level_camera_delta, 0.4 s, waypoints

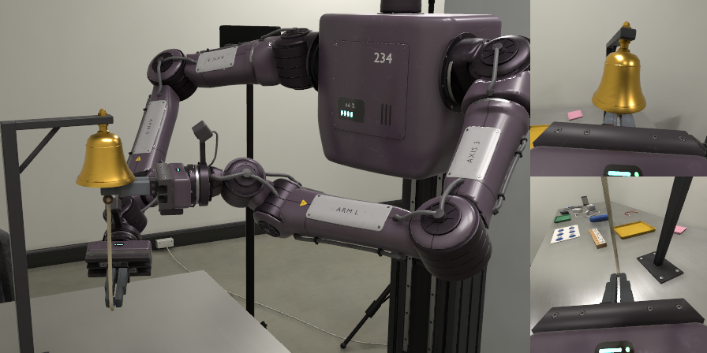R -252 488 1113, 7 40 -91, -100 0 -7, 5. L -239 278 1055, -98 -2 -20, -20 0 98, 4. Base. Camera 567, 0 24 97, 100 0 0

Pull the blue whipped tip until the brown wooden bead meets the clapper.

R502504494501501501495 L500500500500500500496 B500500500
